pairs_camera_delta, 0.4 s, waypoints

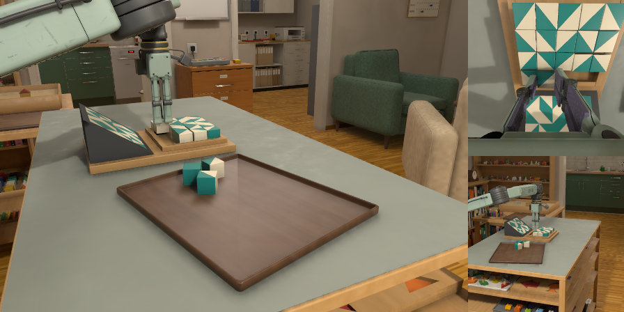R -181 -103 904, 2 94 33, 41 29 -86, 31. Base. Camera 272, -2 -94 -33

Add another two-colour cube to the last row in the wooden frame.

position x=+0 y=+6 z=+1 rotation rx=+0.1 ry=+0.0 rz=+0.3 grip=+15 | base forward=+0 left=+0 turn_left=+0.0
